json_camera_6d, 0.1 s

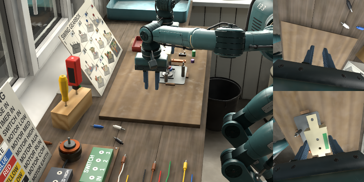R 118 -173 1838, 2 84 54, -98 -8 16, 57. L 55 -20 1581, 3 85 53, -98 -7 18, 27. Base. Camera 973, -2 -84 -54
{"right": {"position": [0.118, -0.173, 1.838], "rotation": [-0.184, 0.529, -0.829, -0.983, -0.085, 0.164], "gripper": 0.057}, "left": {"position": [0.055, -0.020, 1.581], "rotation": [-0.187, 0.529, -0.828, -0.982, -0.073, 0.175], "gripper": 0.027}, "base": [0.000, 0.000, 0.000]}

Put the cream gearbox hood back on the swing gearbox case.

{"right": {"position": [0.132, -0.166, 1.831], "rotation": [-0.184, 0.527, -0.830, -0.983, -0.079, 0.168], "gripper": 0.048}, "left": {"position": [0.055, -0.020, 1.581], "rotation": [-0.189, 0.528, -0.828, -0.981, -0.072, 0.177], "gripper": 0.027}, "base": [0.000, 0.000, 0.000]}
